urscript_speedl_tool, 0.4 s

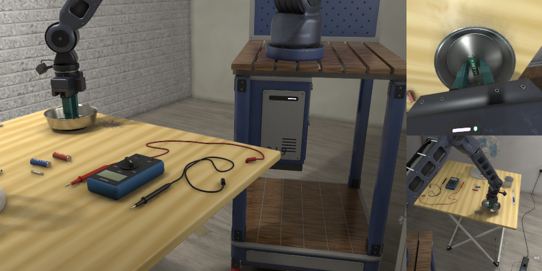R -375 357 1154, 0 100 0, 12 0 99, 27. Camera 387, 0 34 94, 100 1 0

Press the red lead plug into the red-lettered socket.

speedl(in_tool([-0.002, 0.000, -0.029, 0.00, 0.00, 0.00]), a=5)
rq_move(186)
